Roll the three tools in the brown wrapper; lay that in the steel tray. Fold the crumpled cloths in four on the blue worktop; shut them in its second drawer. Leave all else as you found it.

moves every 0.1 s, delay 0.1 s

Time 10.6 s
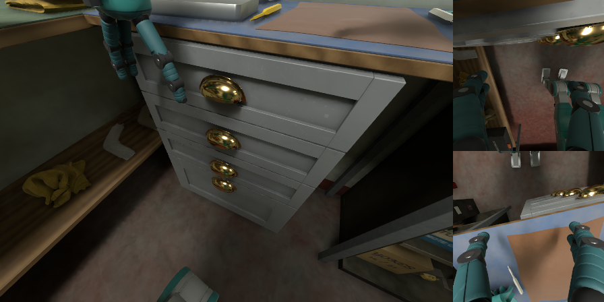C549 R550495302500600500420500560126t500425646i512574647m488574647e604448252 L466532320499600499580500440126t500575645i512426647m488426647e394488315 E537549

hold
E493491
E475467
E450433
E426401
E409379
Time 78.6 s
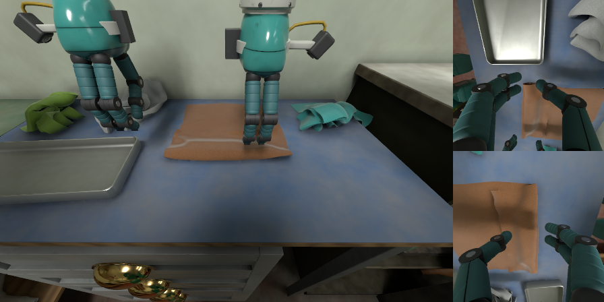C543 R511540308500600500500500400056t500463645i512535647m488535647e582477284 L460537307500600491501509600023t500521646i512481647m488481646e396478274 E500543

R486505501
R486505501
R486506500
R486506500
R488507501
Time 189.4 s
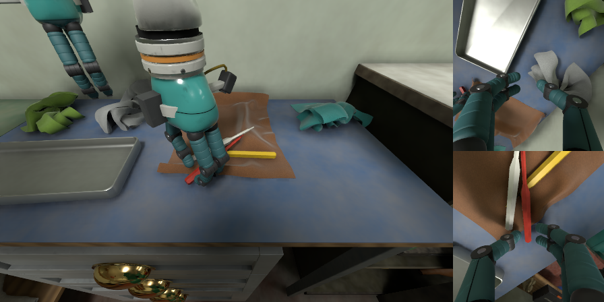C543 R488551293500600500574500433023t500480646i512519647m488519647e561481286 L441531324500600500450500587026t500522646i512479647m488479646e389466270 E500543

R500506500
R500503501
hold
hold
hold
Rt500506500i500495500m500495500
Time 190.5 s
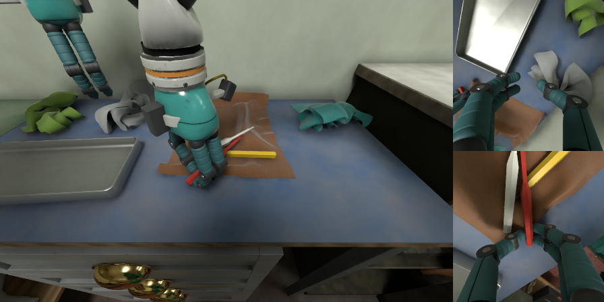C543 R488553293500600500574500433011t500486647i512514647m488514648e561482286 L441531324500600500450500587026t500522646i512479647m488479646e389466270 E500543

Rt500510496i500492497m500492497
Rt500515493i500488495m500488495
Rt500516493i500488495m500487495
hold
hold
hold
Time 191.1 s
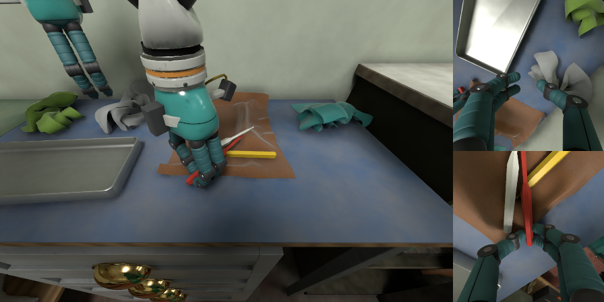C543 R488553293500600500574500433008t500488646i512513647m488513647e561482286 L441531324500600500450500587026t500522646i512479647m488479646e389466270 E500543

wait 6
R499500498
R497499497
R496498496
R495498495
R495497494
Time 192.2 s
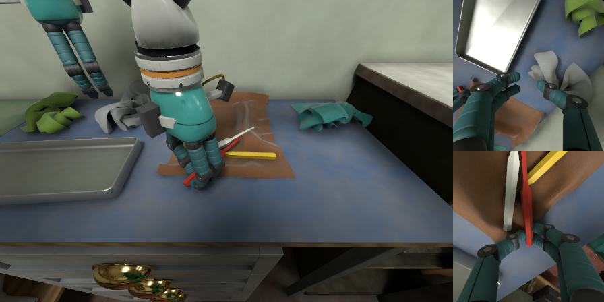C543 R487553292500600500574500433008t500488646i512513647m488513647e560482286 L441531324500600500450500587026t500522646i512479647m488479646e389466270 E500543

R495497494
R495496494
R495496495
R496495496
R497494496
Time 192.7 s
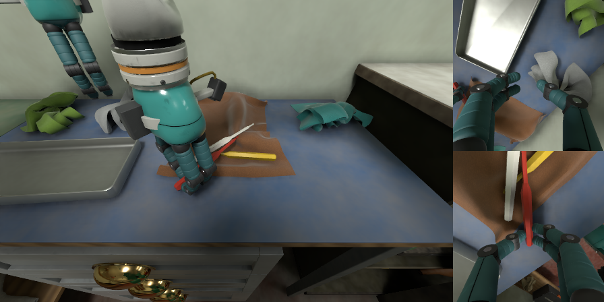C543 R484551289500600500574500433008t500488646i512513647m488513647e557481286 L441531324500600500450500587026t500522646i512479647m488479646e389466270 E500543

R497493497
R498492498
R499492499
R500491500
R500491500
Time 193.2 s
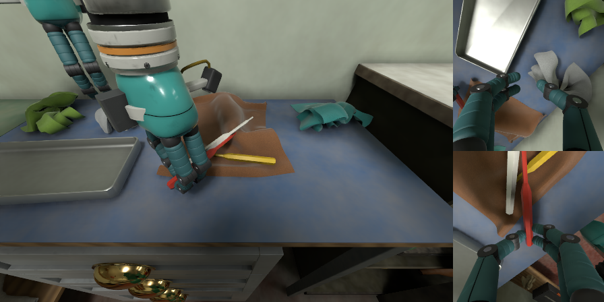C543 R483547288500600500574500433008t500488646i512513647m488513647e557479286 L441531324500600500450500587026t500522646i512479647m488479646e389466270 E500543

R500492500
R499494500
R499496500
R500498500
R500499500
